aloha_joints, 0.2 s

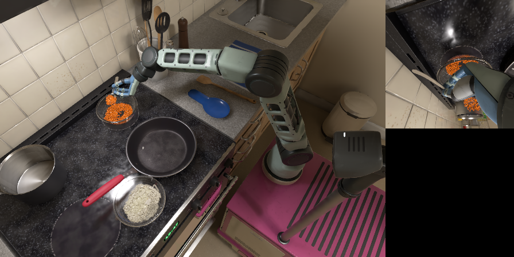R joints -42 22 -29 89 62 43 132, 952 269 108, 77 63 -9, -28 20 -94, 0, tips 13 32 104, 17 42 105, 4 44 104, -10 45 102, -23 41 92. Camera 256 647 857, 35 -45 -82, -79 -61 0
[-0.728, 0.391, -0.511, 1.551, 1.081, 0.753, 2.305, 0.00, 0.013, 0.032, 0.104, 0.017, 0.042, 0.105, 0.004, 0.044, 0.104, -0.010, 0.045, 0.102, -0.023, 0.041, 0.092]

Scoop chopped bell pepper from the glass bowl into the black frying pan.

[-0.708, 0.371, -0.489, 1.571, 1.093, 0.791, 2.231, 0.00, 0.015, 0.046, 0.099, 0.017, 0.033, 0.101, 0.004, 0.041, 0.103, -0.010, 0.042, 0.101, -0.023, 0.041, 0.092]
